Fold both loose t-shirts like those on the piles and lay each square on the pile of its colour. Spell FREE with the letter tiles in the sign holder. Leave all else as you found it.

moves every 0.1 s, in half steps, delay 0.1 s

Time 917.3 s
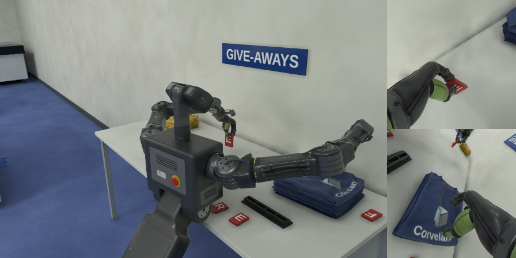C520 R641665554514599509448499586070t515504624i524589625m506589625r490540566l479540559e596621481 L539664651500600500430500428007t515463623i523441625m506441624r490457556l478459551e447627657

B490455500
B491461500
B493468500
B495475500
B496482500
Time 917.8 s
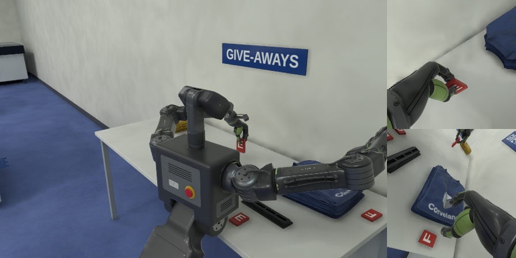C520 R653665536514599509448499586070t515504624i524589625m506589625r490540566l479540559e609621461 L551664633500600500430500428007t515463623i523441624m506441624r490457556l478459551e459628638

B498489499
hold
hold
hold
hold
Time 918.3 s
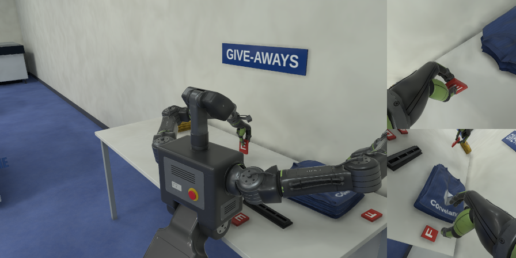C520 R655664533515599509448500586070t515504624i524589625m506589625r490540566l479540559e612620456 L554665630500600500430500428007t515463623i523441624m506441624r490457556l478459551e463628633

hold
hold
hold
hold
R509514494498500499500
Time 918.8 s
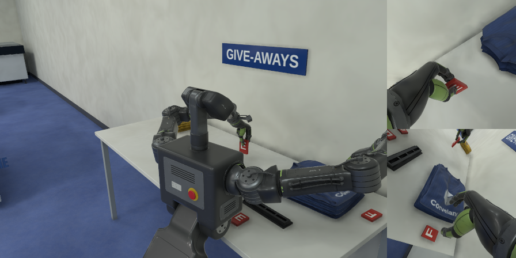C520 R655665533514599509449499586070t515504624i524589625m506589625r490540566l479540559e612621456 L554664630500600500430500428007t515463623i523441624m506441624r490457556l478459551e463627633

R524532488t500501500m500499500
R535548483498500499500
R537554483497500498500i500499500
R537556487
R532556496500500497500m500499500
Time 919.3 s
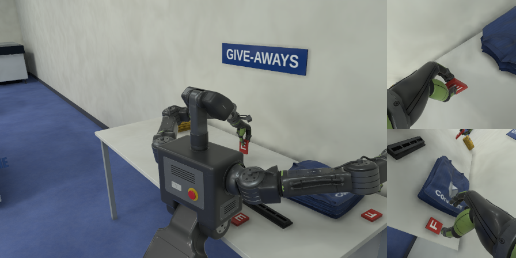C520 R664676529515599507449502586069t515505624i524589625m506589625r490540566l479540559e613624459 L554664630500600500430500428007t515463623i523441624m506441624r490457556l478459551e463627633

R527560507500500497500
R524564515t500501500
R525566521
R524566518t500502500
R520556517t500501500i500499500e508550550
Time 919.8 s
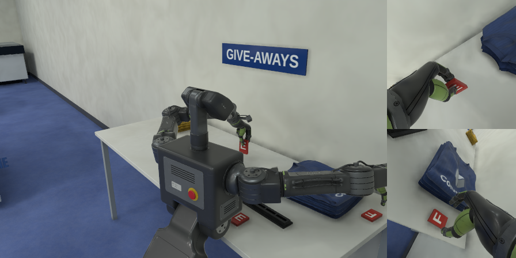C520 R671694532516598507448502586067t515506624i524588625m506588625r490540566l479540559e616633470 L554664630500600500430500428007t515463623i523441624m506441624r490457556l478459551e463627633

R513542512e502542541
R506522505e498526526
hold
R497496500
hold
